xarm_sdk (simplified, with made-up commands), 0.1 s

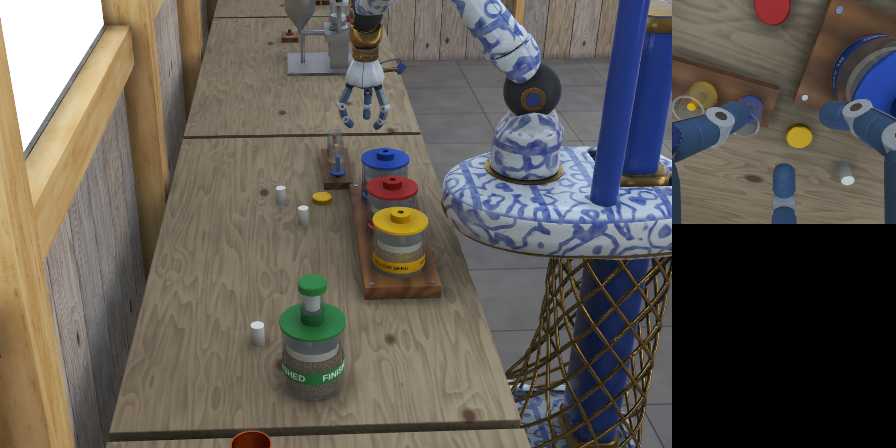R 367 -302 961, 0 0 -100, 21 98 0, 55, tips 0 -36 146, 31 18 146, -30 18 146. Base. Camera 525 1693 1749, -4 -88 -47, -100 4 0
arm.set_servo_cartesian([366.9, -302.4, 960.6, -179.8, -0.2, 167.8])
arm.set_gripper_position(330)
arm.move_thumb(0.0, -35.7, 146.4)
arm.move_index(31.1, 18.2, 146.5)
arm.move_middle(-30.3, 17.5, 146.5)
base.move(0.0, 0.0, 0.0)

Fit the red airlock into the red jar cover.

arm.set_servo_cartesian([389.6, -365.0, 943.7, -179.4, 0.2, 165.3])
arm.set_gripper_position(329)
arm.move_thumb(0.0, -35.3, 146.2)
arm.move_index(31.1, 18.3, 146.4)
arm.move_middle(-30.7, 17.6, 146.6)
base.move(-0.1, 0.1, 0.0)
